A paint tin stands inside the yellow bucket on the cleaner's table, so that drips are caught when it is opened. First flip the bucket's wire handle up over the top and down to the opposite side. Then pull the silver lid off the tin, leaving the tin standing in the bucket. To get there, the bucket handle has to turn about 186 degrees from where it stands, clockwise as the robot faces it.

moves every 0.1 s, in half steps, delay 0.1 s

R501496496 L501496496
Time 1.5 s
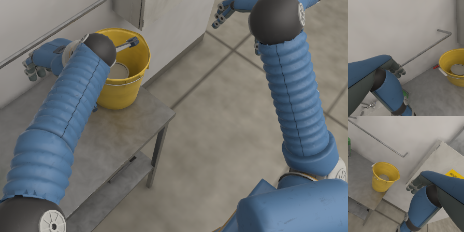C556 R590745496500600500421500561153t526483696i537667699m507668700r478668694e572635396 L456732413500600500579500438153t526517696i537333699m507332700r478331694e471644282

R501500496 L501500496
R501510496e495522511 L501510496e498524516
R499524496e495538511 L502526494e498540514
R499540496e495554509 L501542496e498556514
R499552496e495560511 L501554496e496564515
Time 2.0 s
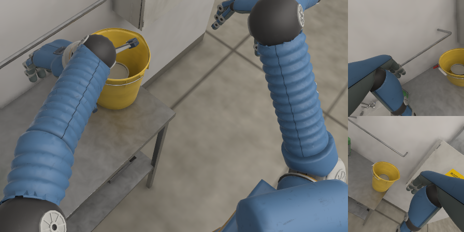C556 R590747496500600500421500561153t526483696i537667699m507668700r478668694e572636396 L456734413500600500579500438153t526517696i537333699m507332700r478331694e471646282

R501560496e496562515 L499560496e496564515
R501556496e496560515 L501556496e496562515
R501548496e497558512 L501548496e498560514
R501542496e495558509 L501542496e498560514
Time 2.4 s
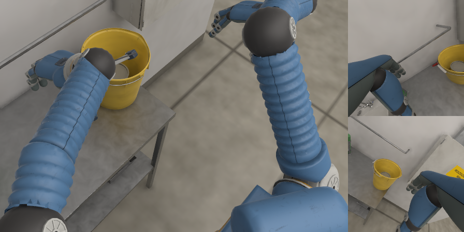C556 R590758496500600500421500561153t526483696i537667699m507668700r478668694e572646397 L456745413500600500579500438153t526517696i537333699m507332700r478331694e470655282

R502542494e495558509 L502544494e498560514
R501544496e495558511 L500546494e498560514
R501544496e495558511 L501546496e498560514
R501548498e497558512 L499548496e498560514
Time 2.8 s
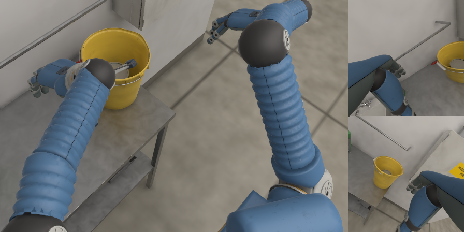C556 R590766496500600500421500561153t526483696i537667699m507668700r478668694e572655396 L457753413500600500579500438153t526517696i537333699m507332700r478331694e470664282

R501546496e495558509 L501546496e498562514
R501546496e495558509 L501548496e498562514
R501544496e495558509 L501546496e498562514
R501542496e496558507 L501542496e498560514
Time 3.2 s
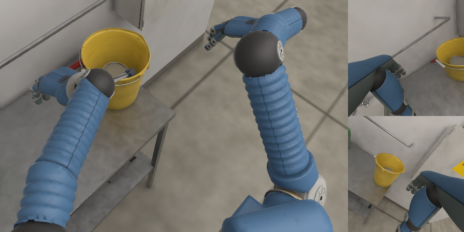C556 R590775496500600500421500561153t526483696i537667699m507668700r478668694e572664396 L456762413500600500579500438153t526517696i537333699m507332700r478331694e470673282

R499534496e496556505 L499534496e499558512
R499518496e495540505 L501520496e499542512
hold
R501496496
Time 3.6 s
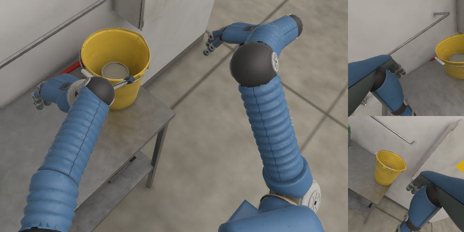C556 R590782496500600500421500561153t526483696i537667699m507668700r478668694e572672396 L456769413500600500579500438153t526517696i537333699m507332700r478331694e471681282

hold
hold
hold
hold
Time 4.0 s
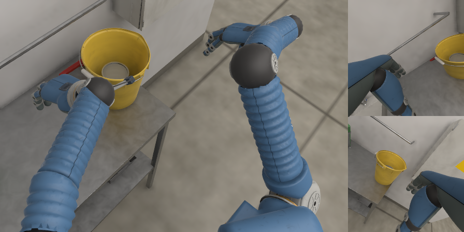C556 R590782496500600500421500561153t526483696i537667699m507668700r478668694e572672396 L457769413500600500579500438153t526517696i537333699m507332700r478331694e471681282

Ri499500500m500498500
Ri497500500m500477499r500487502
Ri493500499m501436480r500441493
Ri492500499m502416444r502403452
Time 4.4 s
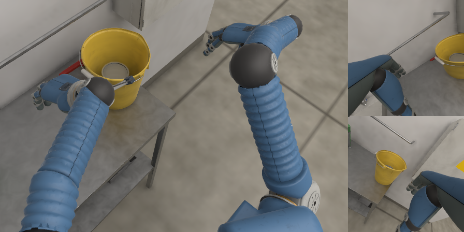C556 R590782496500600500421500561153t526483696i536667698m507660700r478665694e572672396 L456769413500600500579500438153t526517696i537333699m507332700r478331694e471682282

Ri493500499m503435427r503420421
Rm502472447r503464432
Rr502496464
Rm501499494r501500487
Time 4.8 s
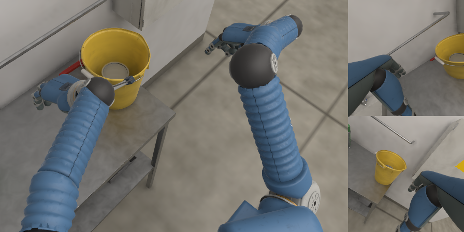C556 R590782496500600500421500561110t526482696i527666697m510571626r481564620e572672396 L456769413500600500579500438153t526517696i537333699m507332700r478331694e471682282

Rr500500494
R489496495502496499500t500507502i500485502
R467496491505488497500t500512502i500480503
R440494485507480496500i500484501m500500499
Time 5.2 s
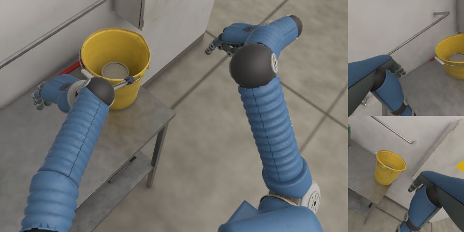C556 R589782496500600500421500561106t527484697i526662698m511570620r482564607e572672396 L456769413500600500579500438153t526517696i537333699m507332700r478331694e471682282

R418494481510474494500t500512500i500488500
R402494478512468493500t500510500i500489500
R390494477515464492500t500510500i500488500
R382494475515460492500t500510500i500488500
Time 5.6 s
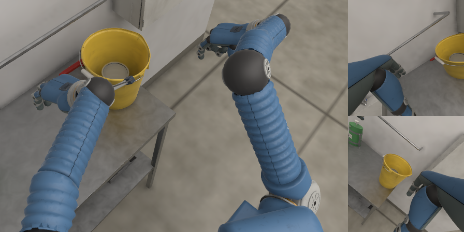C556 R577782494503600506413500549079t527501698i526640700m511570620r481564607e566673390 L456769413500600500579500438153t526517696i537333699m507332700r478331694e471682282

R380494474515460492500t500510500i500489500
R380494474517460492500t500509500i500488500
R380494476517460492500t500509500i500488500e486502469
R378494476516458494500t500510500i500495500e517480478
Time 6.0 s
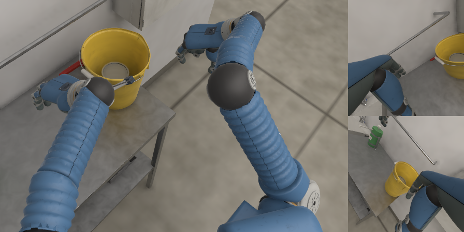C556 R556781491507598517404503526059t527513698i526625700m511570620r481564607e558676381 L456769413500600500579500438153t526517696i537333699m507332700r478331694e471682283

R380494474514458494500t500510500i500495500e534470489
R380492474516458494500t500510500i500496500e530476496
R380492474516460494500t500511500e528480504
R379492474516458496500t500502499i500497499e516492509
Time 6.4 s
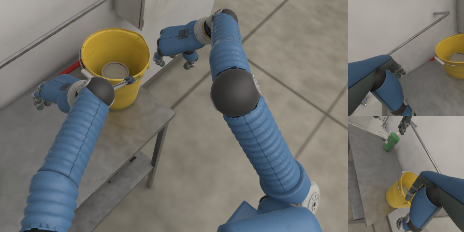C556 R534781487508596528400508502043t527525698i527617700m511570619r481564607e561672375 L457769413500600500579500438153t526517696i537333699m507332700r478331694e471682283

R380492474516458496500t500511498i501487498m500500497r500500497e515494519
R380492476516458496500t500503500i500498500m499500500r500500499e498506520
R382492477516458496500t500512499i501492499m500500498r500500498e497508526
R382494477516458494500t500500501i499506501m500500502r500500502e491516531
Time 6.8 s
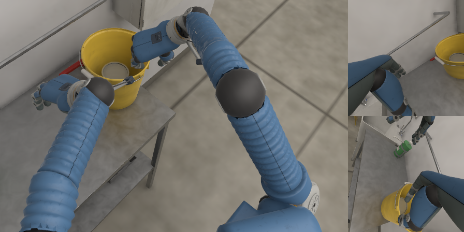C556 R513781484505592539404514477028t527535697i528608699m511570618r481564605e563670374 L456769413500600500579500438153t526517696i537333699m507332700r478331694e471682283

R382494477516458494500e481524530
R382494477516460496500e470532527
R382494477516460496500e473532536
R382496477516458496500e472536540
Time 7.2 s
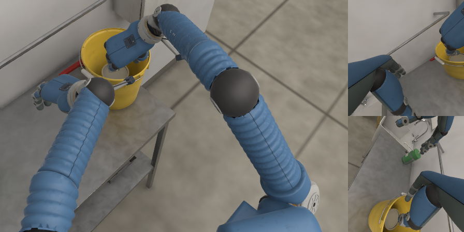C556 R491780480499588548413523456030t527536698i527614700m511570619r481564607e559673376 L457769413500600500579500438153t526517696i537333699m507332700r478331694e471682283

R384494477516458494500e464544540
R383496479516458494500e451556534
R385500480516460494500e446564535
R402520487514464496500
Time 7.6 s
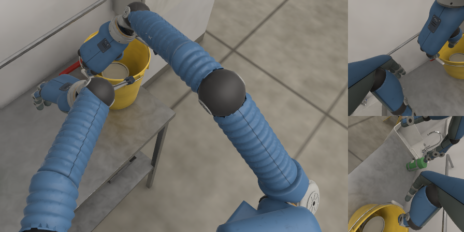C556 R469780477491584554429532438031t527535698i527614700m511570619r481564607e554679379 L456769413500600500579500438153t526517696i537333699m507332700r478331694e471681283

R439552501511474499500
R481576517506484500500
R508578523503492503500
R517556519
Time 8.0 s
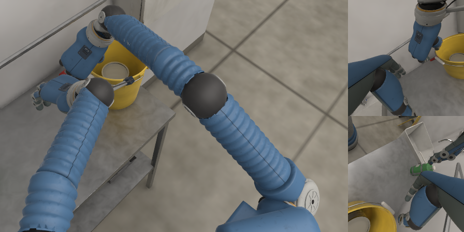C556 R455787477484580557442540429031t527535698i527614700m511570619r481565607e546689384 L456769413500600500579500438153t526517696i537333699m507332700r478331694e471681283

R514528508
hold
hold
hold
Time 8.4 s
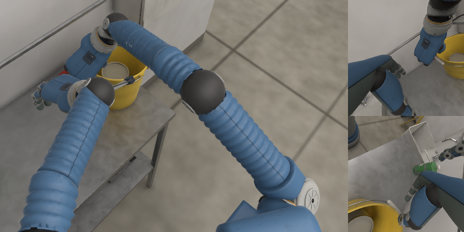C556 R457795479482580557443539428031t527535698i527614700m511570619r481565607e546690387 L457769413500600500579500438153t526517696i537333699m507332700r478331694e471681282

hold
hold
hold
R503494497
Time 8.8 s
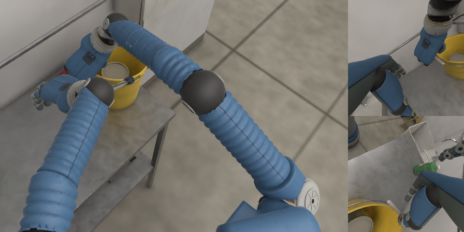C556 R457795479482580557443539428031t527535698i527614700m511570619r481565607e546690387 L456769413500600500579500438153t526517696i537333699m507332700r478331694e471681283

R504492495
hold
hold
hold
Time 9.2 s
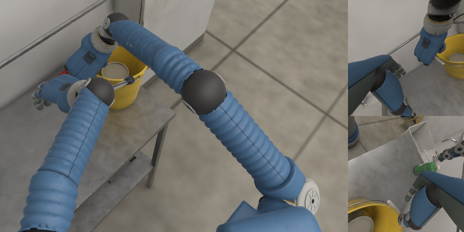C556 R457795479482580557443539428031t527535698i527614700m511570619r481565607e547690387 L457769413500600500579500438153t526517696i537333699m507332700r478331694e471681283

hold
R505516505t500498500i500502500
R511534513
R515556521t500499500
R518562526502502501500e493540548
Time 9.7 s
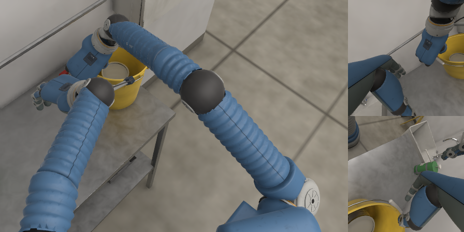C556 R458799481482580557443539428033t527534698i527616700m511570619r481565607e546691388 L456769413500600500579500438153t526517696i537333699m507332700r478331694e471681283

R520560526e494540550
R523552527e496538549
R526538526499500502500e498534545
R524526524e499530541
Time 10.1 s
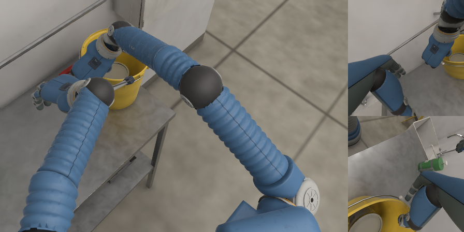C556 R461809487483580558442540429033t527534698i527616700m511570619r481565607e546695394 L456769413500600500579500438153t526517696i537333699m507332700r478331694e471682282

R518498516e498522529
R507466504e499510512
R501436496e499502498
R502422494e501496498
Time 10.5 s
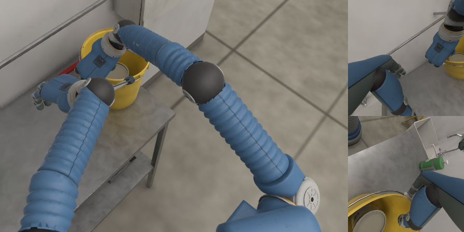C556 R464809490482580558442539428033t527534698i527616700m511570619r481564607e548695398 L456770413500600500579500438153t526517696i537333699m507332700r478331694e471681282

R508412502499500504500
R515408513495500509500i499499500
R531404532490500514500
R543408547486498519500
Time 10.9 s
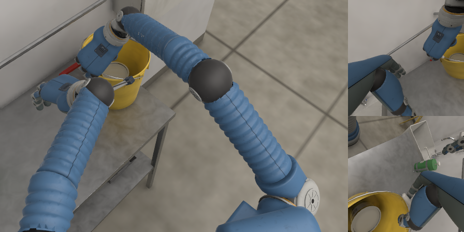C556 R465794491480580557441536428033t527534698i527616700m511570619r481565607e551689396 L456769413500600500579500438153t526517696i537333699m507332700r478331694e471681282

R557416562483498524500
R563430570482498528500
R565444571479498529500e588520614
R562460566479498531500
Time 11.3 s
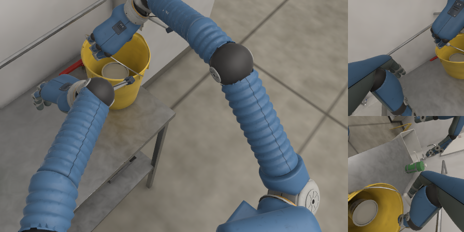C556 R474780501468582548438520424033t527534698i527616700m511570619r481565607e564685407 L457769413500600500579500438153t526517696i537333699m507332700r478331694e471681282

R559472563478500533500
R558482560478500533500i500498499 L497498495
R561496563478502533500i500499500 L494506500505500495500
R566510567480502534500 L490518507513498491500
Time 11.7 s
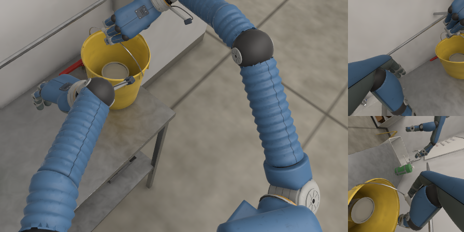C556 R483776512452580536437497422033t527534698i527615700m511570619r481565607e580688424 L456769413500600500579500438153t526517696i537333699m507332700r478331694e471681282

R570528570480502534500i500501500 L482532518519498485500
R570540570480502534500e570616605 L477542523524498482500
R568554569478504533500e563634601 L471550527529498477500
R564564566479504531500e554648594 L470556531534498476500
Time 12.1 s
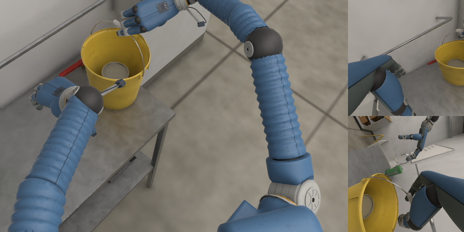C556 R493780524437573526439475425033t527534698i527616700m511570619r481565607e594700441 L454775418508599511579500439153t526517696i537333698m507332700r478331694e465685280

R559576556481504530500 L470558533534498474500
R549582545484504527500 L470558533534498474500
R536586527488504520500 L470558533535496472500
R523582515492504514500 L470560533537496473500
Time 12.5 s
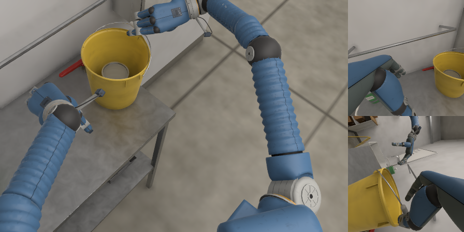C556 R502793534426565518444456430033t527533698i527616700m511570619r481565607e603721455 L449786426522593531580501440153t527517696i537333698m507332700r478331694e454695276

R512572503 L470560533536496475500
R505566497 L470562531536496475500
R500556492 L472562534536496475500
R502546492 L473564536536496475500
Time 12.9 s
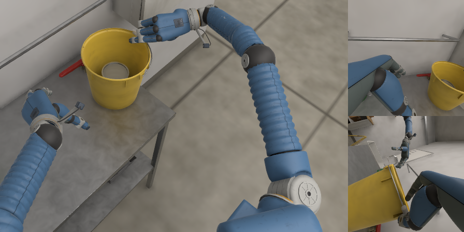C556 R504807536423561517446451432034t527533698i527616700m511570619r481565607e604735459 L445796434535580549580501441153t527517696i537333698m507332700r478331694e445709274

R512518501t499501499 L474566538536496475500
R525488513 L478570542534494474500e452678514
R536458521 L486574550534494474500e468682524
R541444518t500499500 L496576559532494476500e485690537
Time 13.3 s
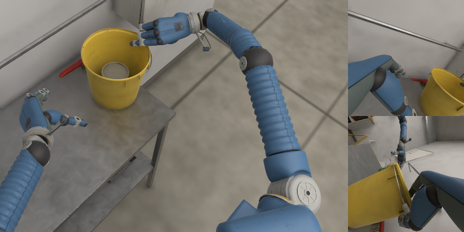C556 R506810538423561518445451432033t526534697i527616700m511570619r481565607e604739460 L441807442545563564581500442153t527517696i537333698m507332700r478331694e435732273

R541428518e500528506 L510580567529496479500e502694551
R539410515e513510504 L520582574523494484500e520694560
R526396505499502496500 L532580578518494488500
R505388489498504491500 L544574579512494493500
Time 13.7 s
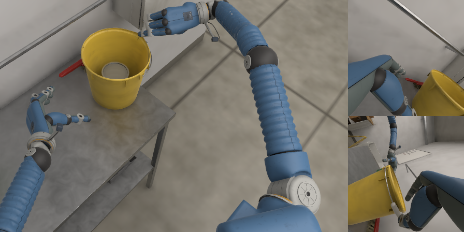C556 R513798542423562518445451432033t526534697i527616700m511570619r481565607e607737460 L443821456552547571581499442153t527517696i537333698m507332700r478331694e434760279

R480412467496506478500 L552568579509494496500
R457448448492508469500 L557566579
R440480439491510460500 L555562576
R438494439489510457500 L553558571
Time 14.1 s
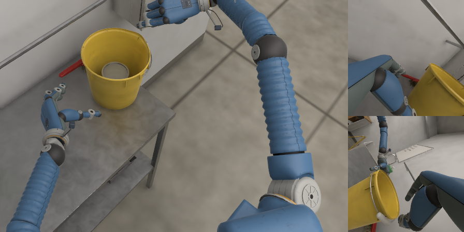C556 R509785538433572519436457436033t526534697i527616700m511570619r481565607e607720455 L451833470553543573581499442153t527517696i537333698m507332700r478331694e442779292

R440494439489510457500 L545548561
R443492438489510457500 L538538548
R441492435491510460500e407492461 L525520530
R440494435491510460500e404508464
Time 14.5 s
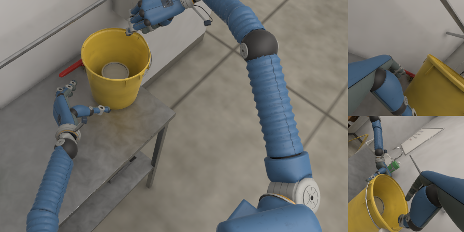C556 R500786528455588517423471443033t526534697i527616700m511570619r481565607e594707445 L459843482553542574582500442153t527517696i537333698m507332700r478331694e453788305

R439494437491510460500e403526468
R438496439491510460500e399542473 L502496494
R440504441493510460500e404556481
R445516445491508464500
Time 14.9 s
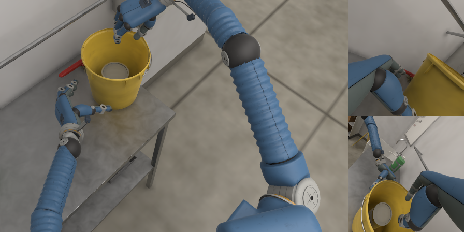C556 R491787517479597513414489450033t526534697i527616700m511570619r481565607e578704436 L459843482551542575583500444153t527517696i537333698m507332700r478331694e455791306

R462532460494506476500
R484548477498504487500
R499542489
hold
